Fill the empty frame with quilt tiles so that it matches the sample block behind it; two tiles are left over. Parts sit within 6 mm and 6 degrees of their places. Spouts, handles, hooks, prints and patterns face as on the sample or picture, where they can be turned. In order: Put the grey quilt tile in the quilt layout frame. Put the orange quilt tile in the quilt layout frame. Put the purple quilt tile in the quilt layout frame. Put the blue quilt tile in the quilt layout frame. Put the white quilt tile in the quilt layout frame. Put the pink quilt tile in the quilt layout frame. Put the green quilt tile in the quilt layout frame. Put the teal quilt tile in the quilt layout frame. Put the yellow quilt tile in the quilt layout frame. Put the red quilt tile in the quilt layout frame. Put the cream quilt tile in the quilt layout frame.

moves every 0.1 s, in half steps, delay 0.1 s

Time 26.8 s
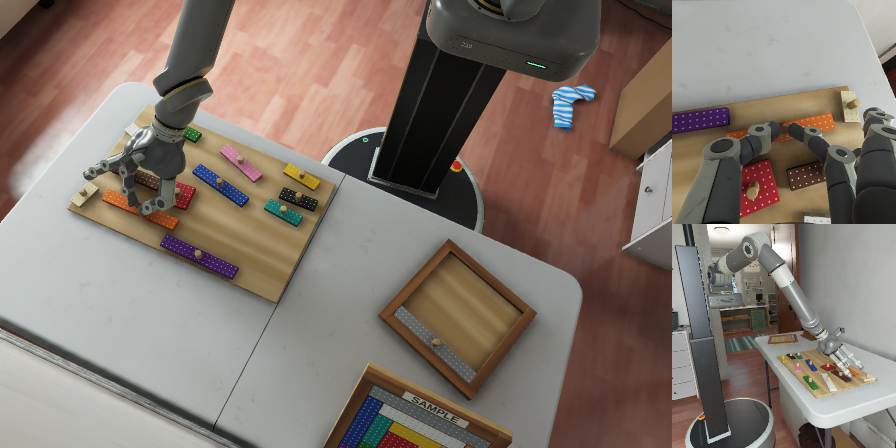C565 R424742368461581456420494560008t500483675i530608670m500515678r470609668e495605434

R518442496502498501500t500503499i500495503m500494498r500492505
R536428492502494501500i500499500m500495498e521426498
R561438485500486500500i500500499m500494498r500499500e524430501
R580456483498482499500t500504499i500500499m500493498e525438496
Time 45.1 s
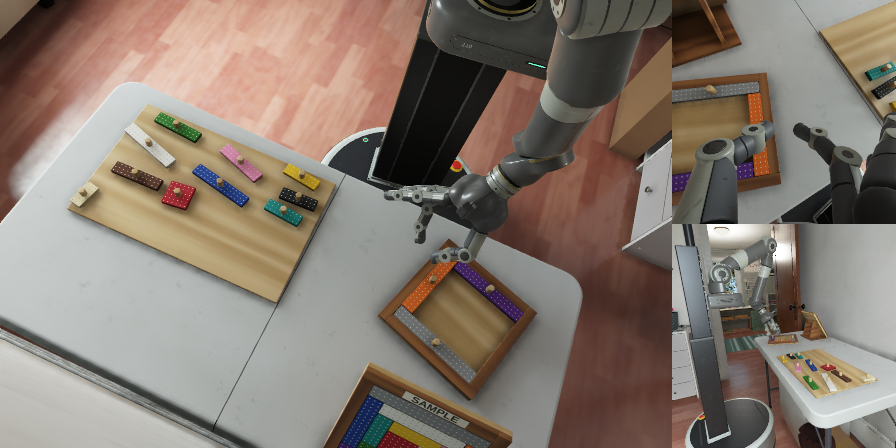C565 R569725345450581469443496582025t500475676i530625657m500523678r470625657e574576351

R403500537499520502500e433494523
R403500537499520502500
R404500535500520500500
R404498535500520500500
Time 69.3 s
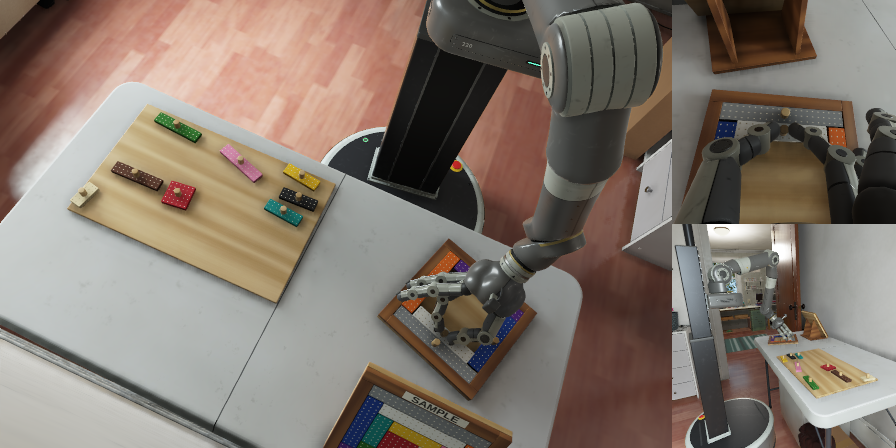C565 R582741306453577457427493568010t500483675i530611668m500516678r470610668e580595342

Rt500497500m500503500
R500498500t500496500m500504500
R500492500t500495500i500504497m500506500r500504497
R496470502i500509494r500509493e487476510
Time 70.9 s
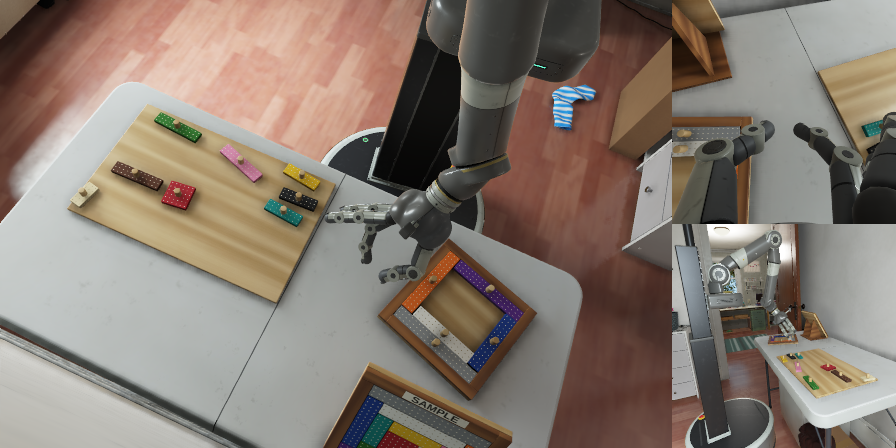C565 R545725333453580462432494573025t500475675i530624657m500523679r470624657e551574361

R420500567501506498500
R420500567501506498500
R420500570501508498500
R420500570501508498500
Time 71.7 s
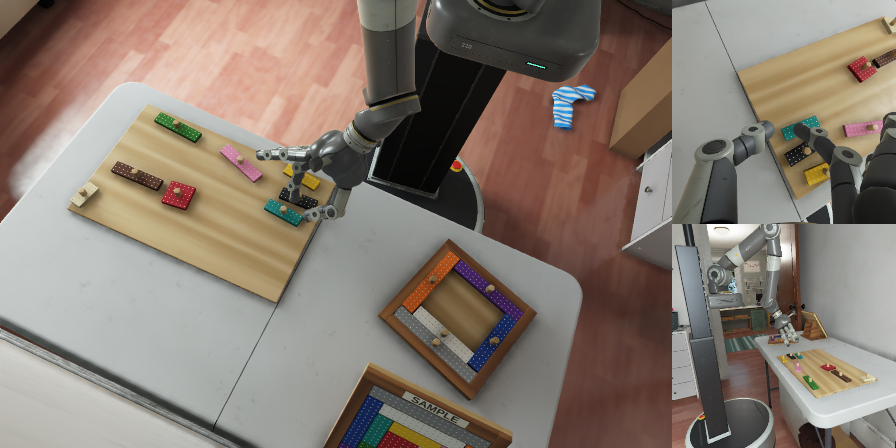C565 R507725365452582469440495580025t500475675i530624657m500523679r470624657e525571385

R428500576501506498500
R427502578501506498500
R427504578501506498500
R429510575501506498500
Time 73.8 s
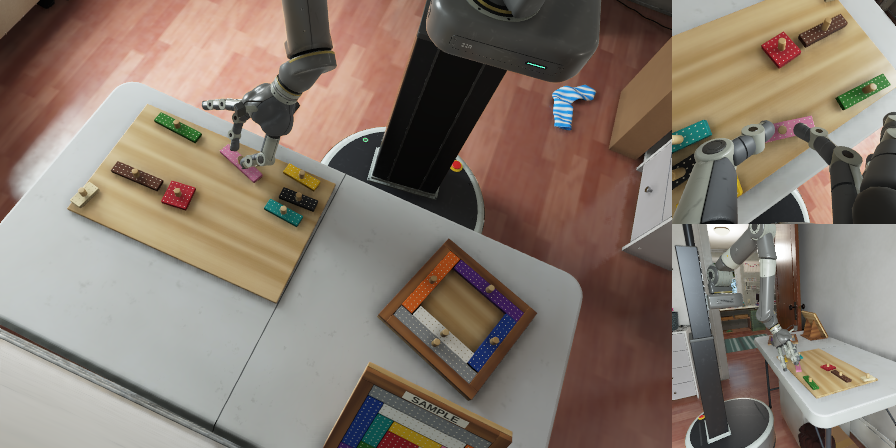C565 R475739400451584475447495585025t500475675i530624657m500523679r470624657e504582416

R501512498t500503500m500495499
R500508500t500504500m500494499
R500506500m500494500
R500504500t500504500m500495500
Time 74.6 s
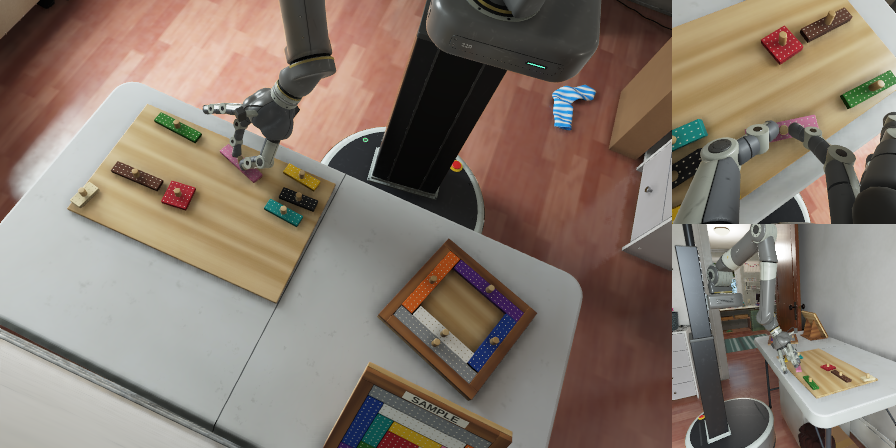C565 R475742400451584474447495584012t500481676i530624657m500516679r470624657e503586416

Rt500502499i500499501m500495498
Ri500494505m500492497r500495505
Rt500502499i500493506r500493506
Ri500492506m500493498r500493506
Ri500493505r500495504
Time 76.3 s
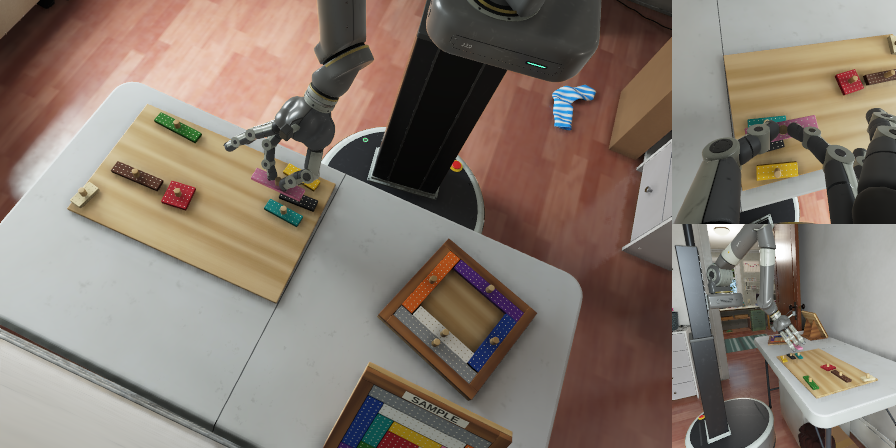C565 R498724376464584459419494559010t500482676i530611668m500514678r470611668e516567406

R572502437498464499500e514502461
R571500438500464500500
R571500441500464500500
R573500445498464499500
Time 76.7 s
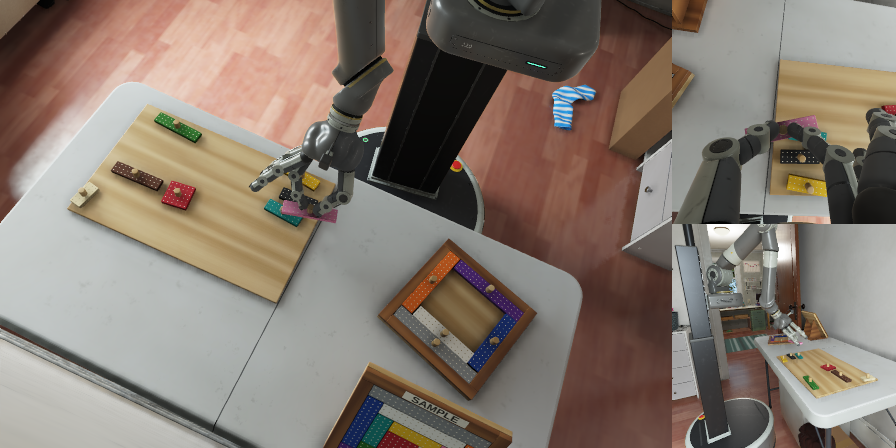C565 R514724362477584451406494534010t500482676i530611668m500514678r470611668e520568397

R575500449500464497500
R577500450501464498500
R580498450500464500500
R583500455500464500500e529502462
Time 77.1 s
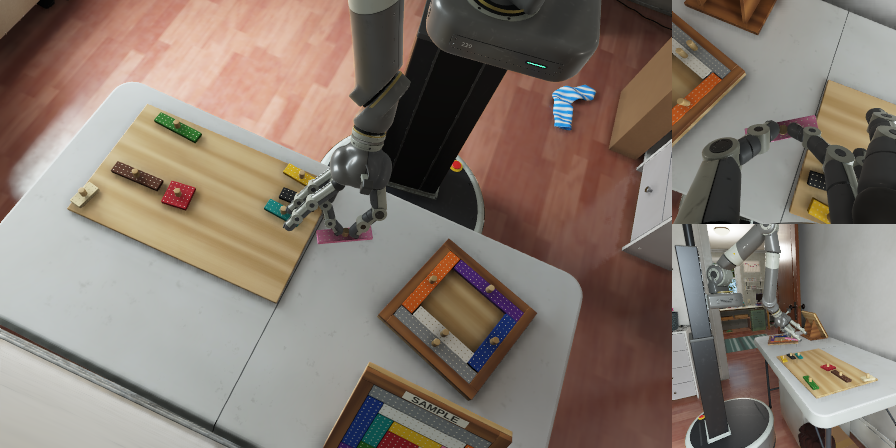C565 R530724351490584446401495510010t500482676i530611668m500514678r470611668e524568390

R585500459498464499500e530502460
R587498460498464499500
R591500461500464500500
R595502463501466498500
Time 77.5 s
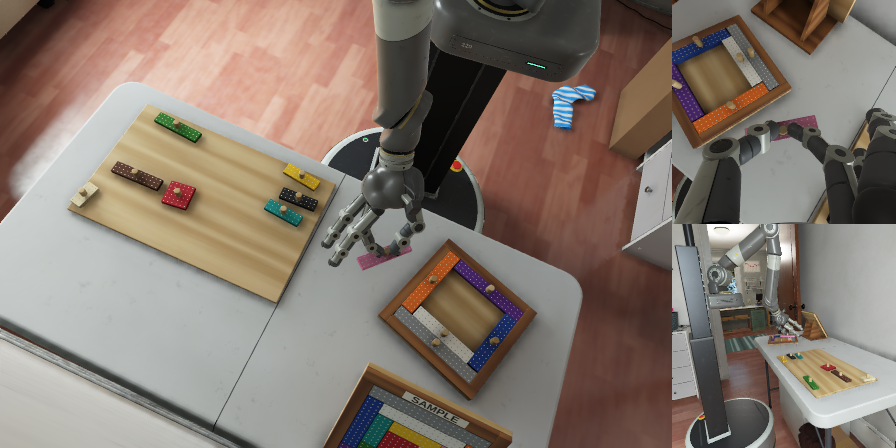C565 R552724340507584445402494479010t500482676i530611668m500514678r470611668e531568381

R595502463501466498500
R592508464500468500500
R588516466500472500500e541518451
R570526473500478500500e533528452
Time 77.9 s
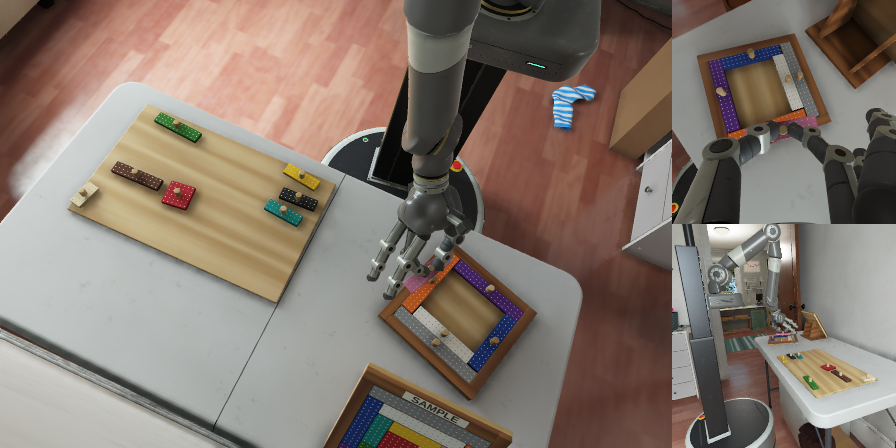C565 R571725333519584449410494458010t500482676i530611668m500514678r470611668e540570372

R549532481498486499500e517536460
R523528492498494499500
R506522499500498500500
R499514502
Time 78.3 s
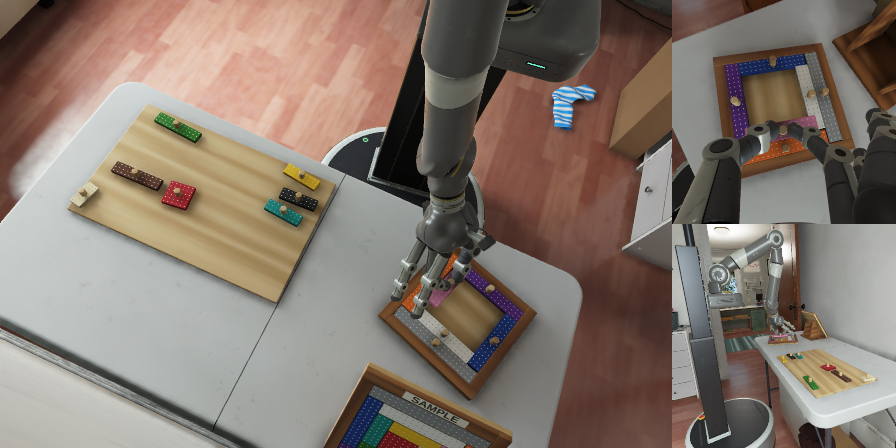C565 R582731329525584451415494447010t500482676i530611668m500514678r470611668e545577363

R498506499
R498502499
hold
hold
R500502500496498502500
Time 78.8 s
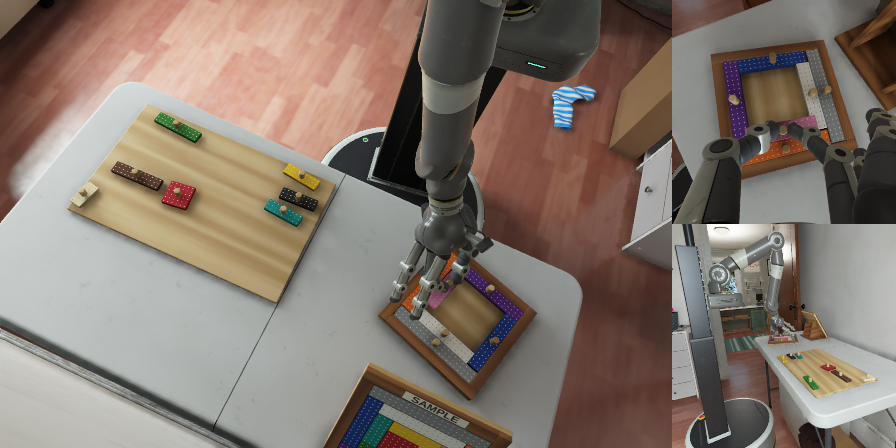C565 R582733329525584451415495447010t500482676i530611668m500514678r470611668e544579362

R500506500495496504500m500495499
R500510500498498503500
R498512499
R500516500
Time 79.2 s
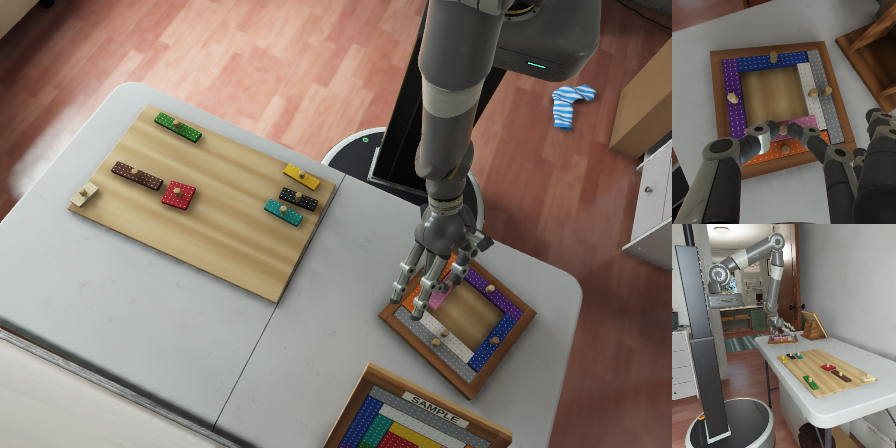C565 R582735329524583450416492446010t500482676i530611668m500514679r470611668e545581360

R500518500
R500516500
R500514500
R501510506
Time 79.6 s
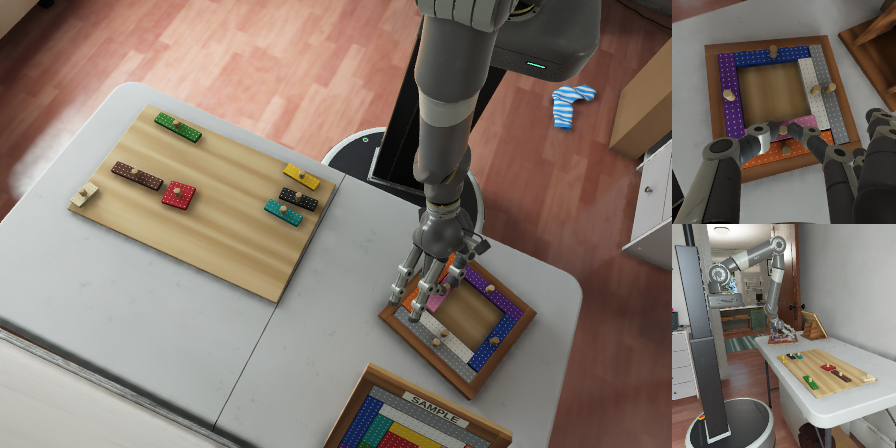C565 R582738329524583450416492446010t500482676i530611668m500514679r470611668e544584359

R500504507
R499504504502500497500
R497506500508500493500
R497506500
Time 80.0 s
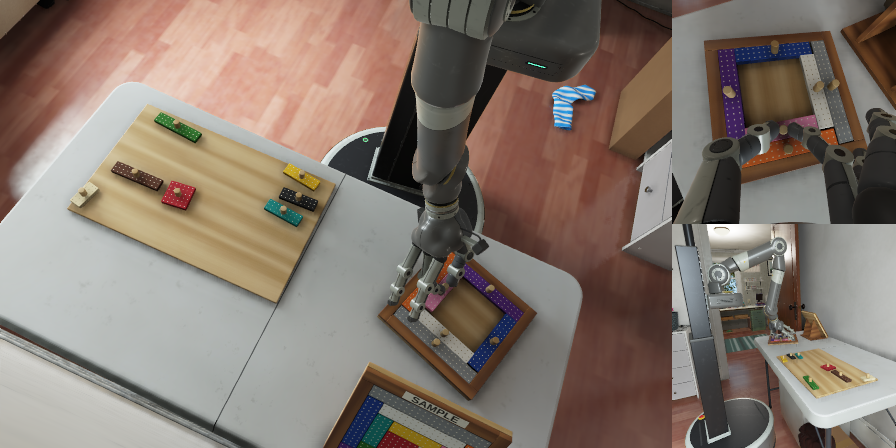C565 R582740330525583450416493446010t500482676i530611668m500515679r470611668e543586358

hold
hold
R500500500
hold
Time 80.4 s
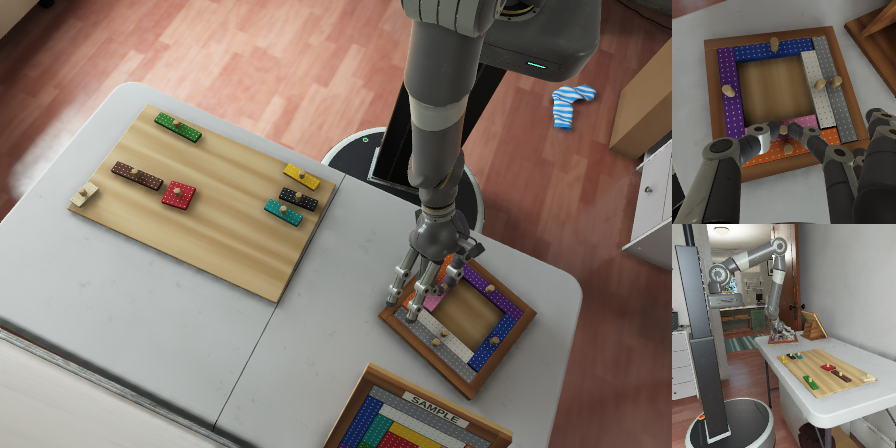C565 R582741330527584453416496446010t500482676i530611668m500515679r470611668e541586359

hold
R500502500t500502499m500497499
R500504500t500499500m500499500
Rt500498500m500502500
Rt500497500m500503500
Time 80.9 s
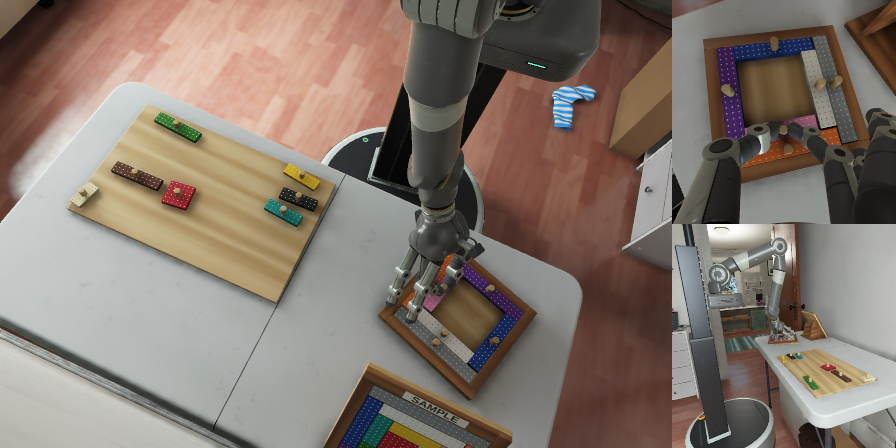C565 R582741330527584453416496446010t500481676i530611668m500515679r470611668e541587359

R500498500t500496500m500504500
R500490500t500493500i500504497m500509500r500504497
R498468503t500496500i500509494m500507499r500509494
R490448507i500511492m500504499r500510492e504446528
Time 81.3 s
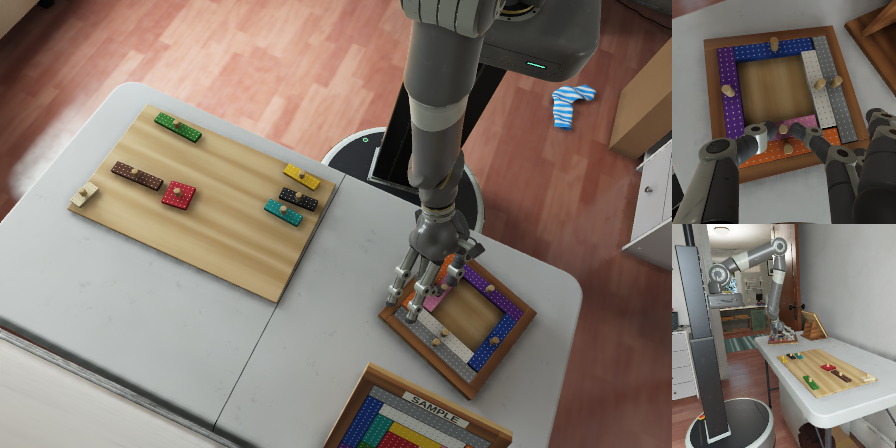C565 R582741330527584453416496446019t500477676i530611667m500519679r470612667e541586359

R466440522500506500500i500509493r500509493e491436546
R441442539499512502500i500505496r500506495e475440561
R423458550497516500500i500503497e459460565
R415478557494518501500r500501499e446482562
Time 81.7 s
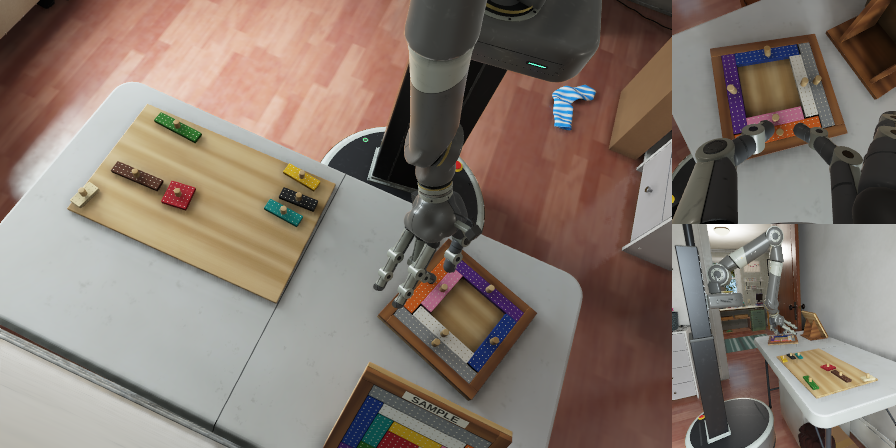C565 R574728334523584451414495450025t500475676i530623659m500523678r470623658e539573369

R411492559494520501500i500503497e440500560
R409500559494520501500e440506560
R409502562493520500500r500502498e442510561
R410502560493522500500i500504496e444510565
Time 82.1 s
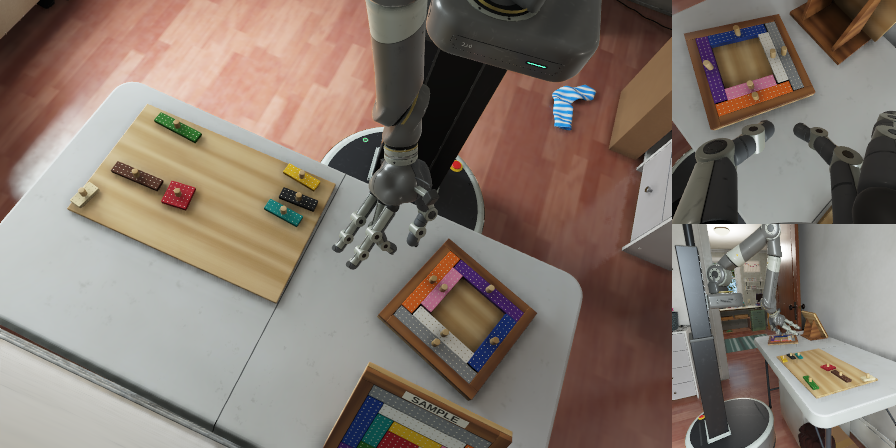C565 R554725347515582445407492463025t500475676i530622660m500523678r470623659e527571383

R411502559494524501500
R411500559494524501500
R410500560496524499500i500503497
R409500559496522499500
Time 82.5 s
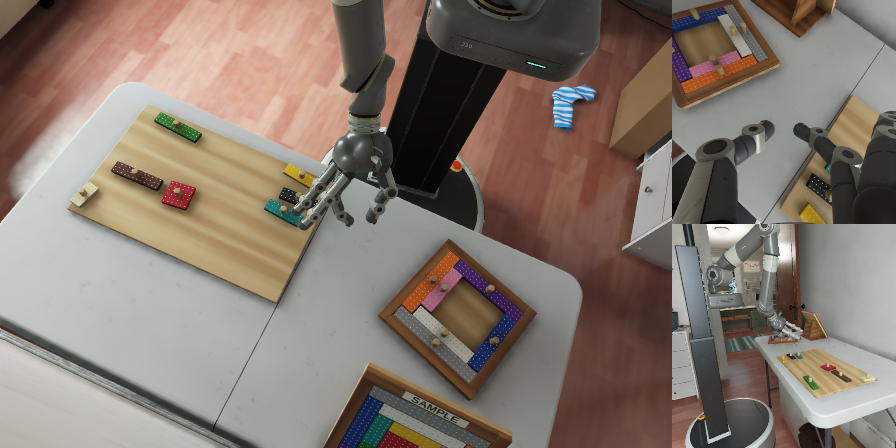C565 R534725360505579439402491481025t500475676i530622660m500523678r470623659e516573398

R409500559498524499500i500503497e480500560
R411500559500524497500e486498552
R411500556500524497500e487498550
R410500557502524497500
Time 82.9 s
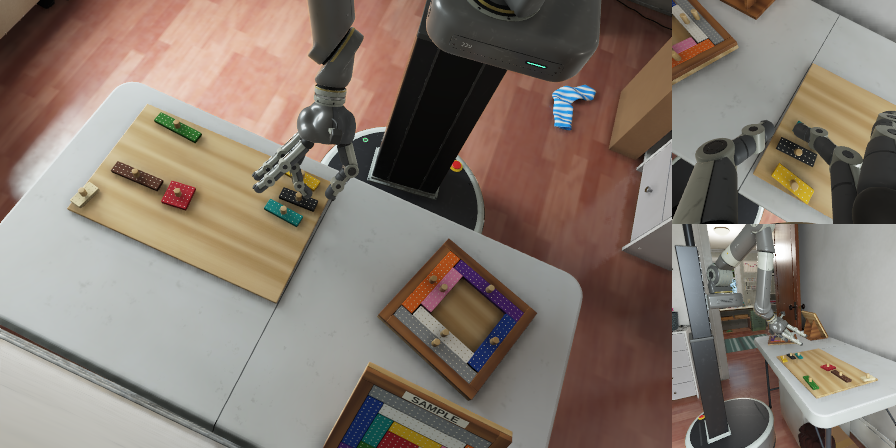C565 R514725374495578437400493499025t500475676i530621660m500523678r470623659e510573413

R410500557502524497500i500503497
R411500556505524496500
R410500557505524496500
R410498557506524495500i500503497
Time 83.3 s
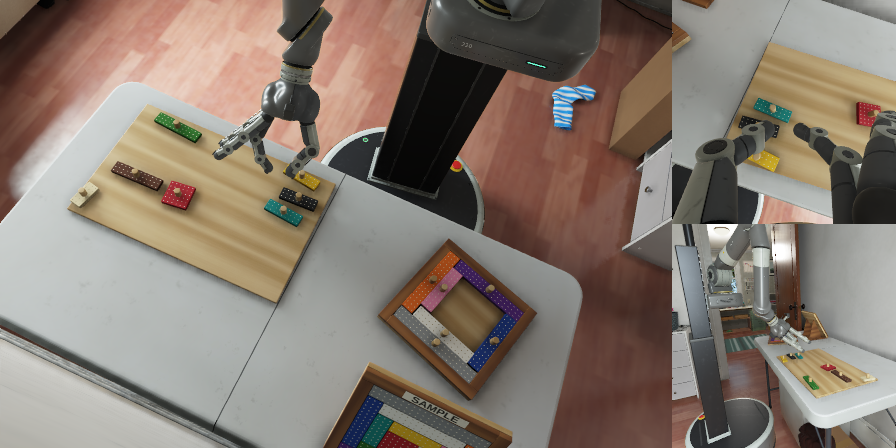C565 R493725386486579441402496517025t500475676i530620661m500523678r470623659e509572423

R410498557508524496500e500498513
R410498557510522497500i500503497
R412500554510522497500i500503497
R411500556510522497500i500503497
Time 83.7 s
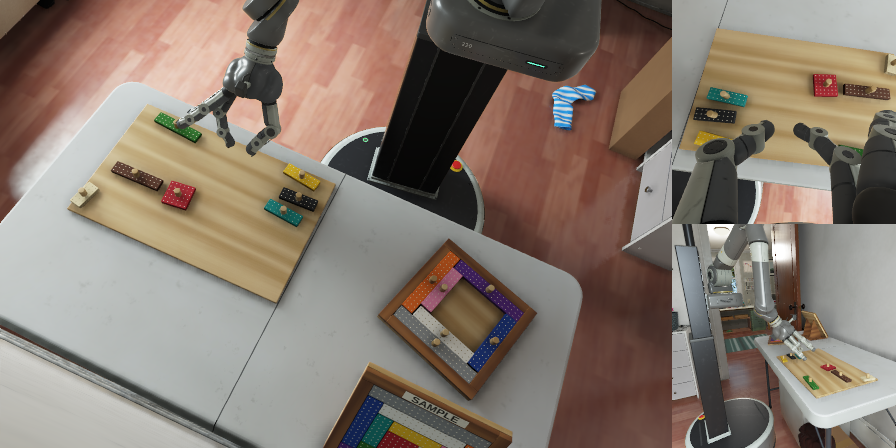C565 R473725400479583448406498534025t500475676i530619662m500523678r470623659e508572428

R410500557510522497500i500503497
R408502556510520497500
R409510555510518497500
R416518552507518498500
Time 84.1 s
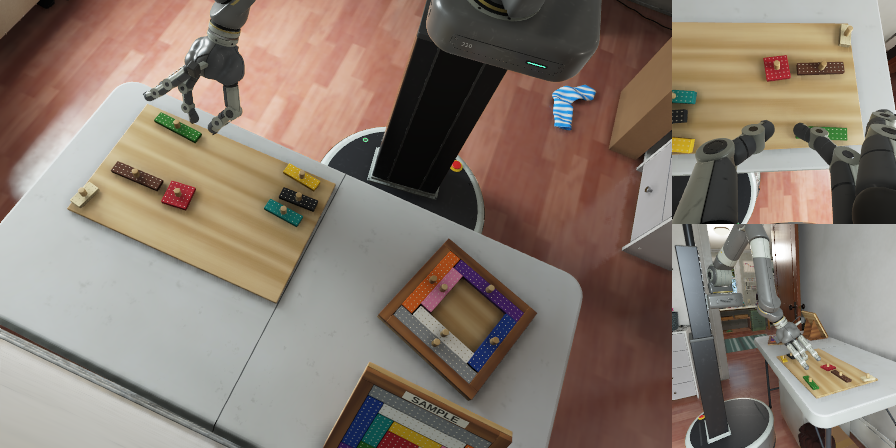C565 R452726413474587458413498549025t500475676i530616664m500523678r470623659e507575430

R435528541506516499500i500506495
R457536528504510501500
R479534512
R495524504i500505496
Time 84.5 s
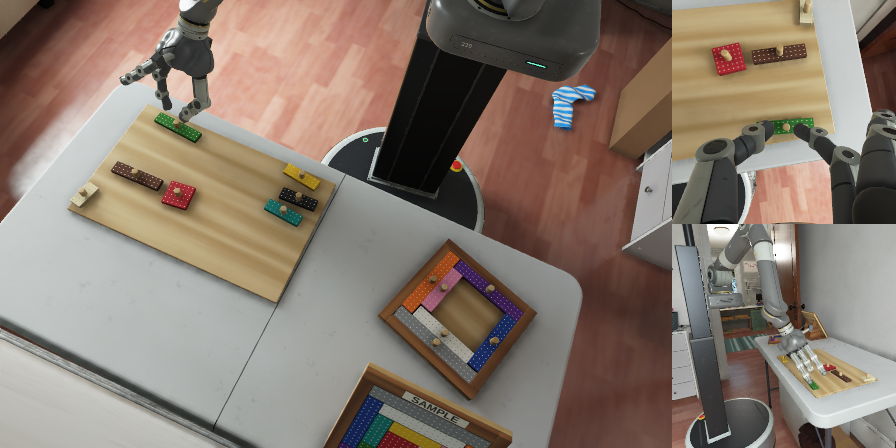C565 R437732422472589464418497558025t500475676i530617663m500523678r470623659e502584430

R501514498i500505496
R501506498i500505496
Ri500504496
hold
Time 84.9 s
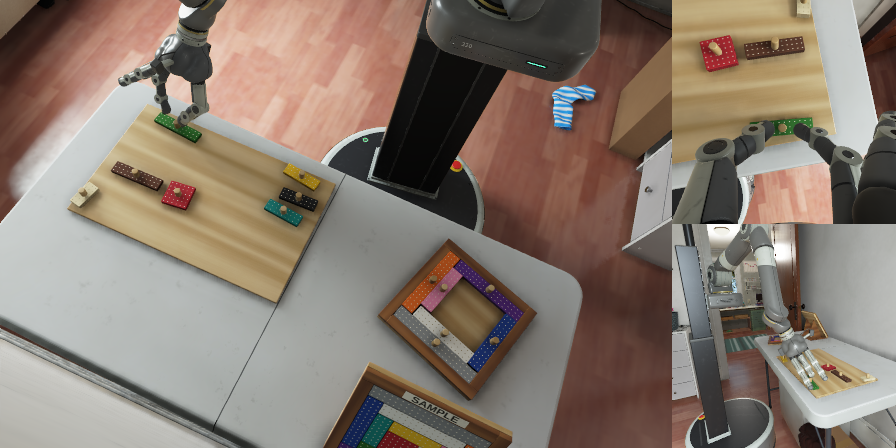C565 R436736422471589465419497558025t500475676i530622659m500523678r470623659e500587430

Ri500503497
hold
R500502500i500503497
R500508500i500504496
R501516498
